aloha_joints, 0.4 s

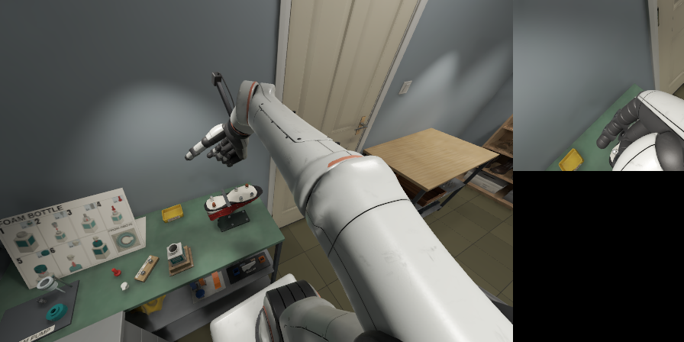R joints 12 -26 119 6 62 42, 527 44 492, 35 74 -58, 54 -66 -52, 57, tips 22 11 177, 22 118 178, 9 62 106, -14 57 94, -30 56 85. Torso joints 559. Base. Camera 15 117 835, 67 -36 -65, -47 -88 0
[0.206, -0.446, 2.077, 0.107, 1.086, 0.726, 0.42, 0.022, 0.011, 0.177, 0.022, 0.118, 0.178, 0.009, 0.062, 0.106, -0.014, 0.057, 0.094, -0.030, 0.056, 0.085, 0.559, 0.000, 0.000, 0.000]

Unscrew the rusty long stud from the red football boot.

[0.121, -0.341, 1.993, -0.159, 1.236, 1.046, 0.24, 0.022, 0.028, 0.177, 0.022, 0.098, 0.178, 0.009, 0.062, 0.106, -0.014, 0.057, 0.094, -0.030, 0.056, 0.085, 0.559, 0.000, 0.000, 0.000]
